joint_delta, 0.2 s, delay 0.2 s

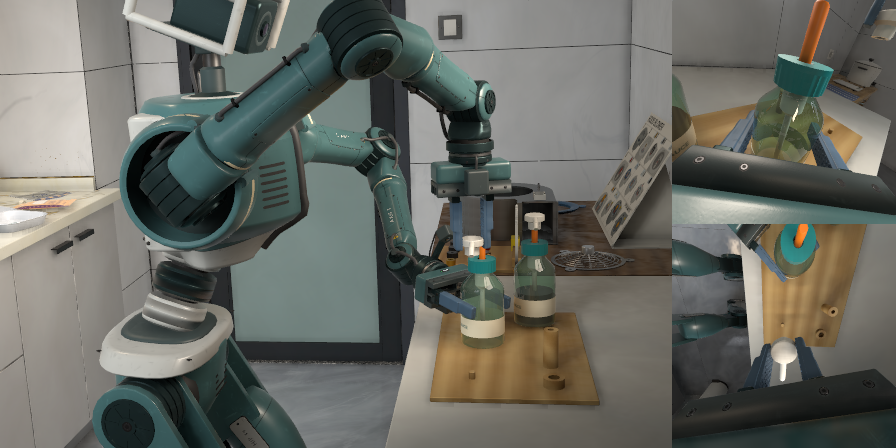R joints 129 10 -122 97 -52 67 142, 418 -13 216, 1 0 -100, 96 28 0, 32. L joints 70 59 -119 120 -71 -36 -45, 437 109 74, 70 -70 -16, -70 -71 0, 69. Torso joints 372. Base. Camera 463 -1397 557, -17 96 -22, 98 17 -5

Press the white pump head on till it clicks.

R460340548312539555504469 L500500500500501501500494
